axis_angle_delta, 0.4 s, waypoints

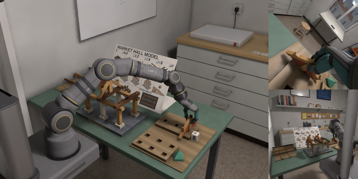R 528 -342 81, 0 0 -100, 0 -100 0, 10, tips 13 28 104, 18 50 105, 3 50 105. Base. Camera -443 -777 803, 69 54 -48, 62 -79 0

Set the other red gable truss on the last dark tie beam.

position: -1.5 4.0 5.1; rotation: -0.90 0.43 -0.04 0.5; gripper: 0.0; thumb: 0.1 1.2 -0.3; index: 0.0 -0.7 -0.2; middle: 0.1 -0.4 -0.2
base: 0.0 0.0 0.0
